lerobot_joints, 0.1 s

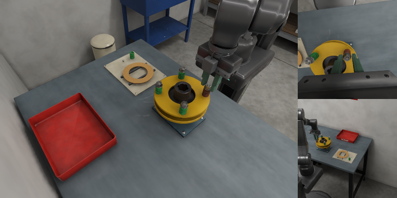R joints -26 22 101 0 57 -153, 439 112 168, 0 0 -100, 3 100 0, 25. Torso joints 493. Base. Camera 843 299 581, -41 -49 -77, -76 65 -1
{"j1.pos": -25.8, "j2.pos": 21.9, "j3.pos": 101.2, "j4.pos": 0.2, "j5.pos": 56.6, "j6.pos": -152.8, "grip.pos": 23, "t1.pos": 492.7, "forward.pos": 0.0, "left.pos": 0.0, "turn_left.pos": 0.0}

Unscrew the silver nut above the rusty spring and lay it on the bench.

{"j1.pos": -25.7, "j2.pos": 21.9, "j3.pos": 101.2, "j4.pos": 0.2, "j5.pos": 56.6, "j6.pos": -151.5, "grip.pos": 28, "t1.pos": 492.7, "forward.pos": -0.1, "left.pos": -0.1, "turn_left.pos": 0.0}
